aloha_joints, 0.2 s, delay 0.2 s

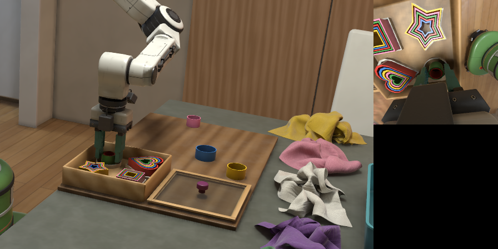R joints -32 55 106 101 -52 -84 4, 642 -193 49, 0 1 -100, -99 -16 0, 42. Torso joints 504. Base. Camera 1384 -1466 643, -37 87 -32, 90 42 11
[-0.567, 0.955, 1.856, 1.770, -0.908, -1.465, 0.078, 0.45, 0.504, 0.000, 0.000, 0.000]

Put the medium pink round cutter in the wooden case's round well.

[-0.571, 0.974, 1.835, 1.809, -0.928, -1.499, 0.064, 0.45, 0.504, 0.000, 0.000, 0.000]
